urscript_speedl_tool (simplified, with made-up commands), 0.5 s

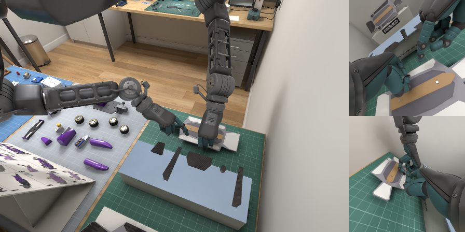R -27 569 434, 19 98 -9, 86 -21 -46, 0, tips 33 78 94, 29 110 121, 5 40 64, -10 38 59. L 96 590 400, 0 100 -2, 33 2 94, 1, tips 17 -36 106, 18 -59 107, 6 -44 70, -10 -40 63. Base. Camera 1470, -2 74 67, 100 2 0

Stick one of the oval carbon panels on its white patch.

right: speedl(in_tool([0.000, 0.000, 0.000, 0.00, 0.00, 0.00]), a=5)
right: rq_move(255)
right: set_thumb([0.000, 0.000, 0.000])
right: set_index([0.000, 0.000, 0.000])
right: set_middle([0.000, 0.000, 0.000])
right: set_ring([0.000, 0.000, 0.000])
left: speedl(in_tool([-0.006, 0.003, -0.003, 0.00, 0.00, 0.00]), a=5)
left: rq_move(245)
left: set_thumb([0.000, 0.000, 0.000])
left: set_index([0.000, 0.000, 0.000])
left: set_middle([0.000, 0.000, 0.000])
left: set_ring([0.000, -0.002, 0.002])
set_base([0.000, 0.000, 0.000])
